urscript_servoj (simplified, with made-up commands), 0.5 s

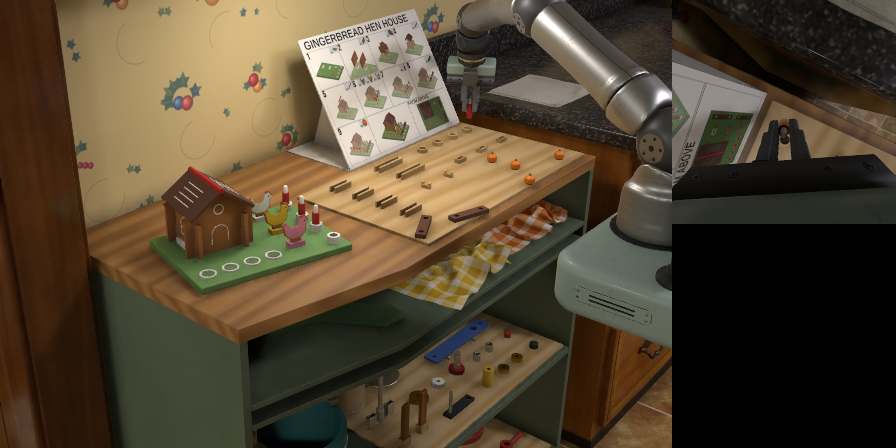R joints 16 62 -27 53 21 59 23, 674 -367 63, 10 -18 -98, -87 -50 0, 13. Torso joints 533. Base. Camera -483 1436 748, 60 -68 -43, -75 -66 -1
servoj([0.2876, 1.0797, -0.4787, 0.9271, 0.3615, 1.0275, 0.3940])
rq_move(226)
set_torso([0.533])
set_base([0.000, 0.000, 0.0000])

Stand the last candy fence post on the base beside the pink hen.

servoj([0.1205, 0.9364, -0.5289, 1.2145, 0.3753, 0.9182, 0.4214])
rq_move(237)
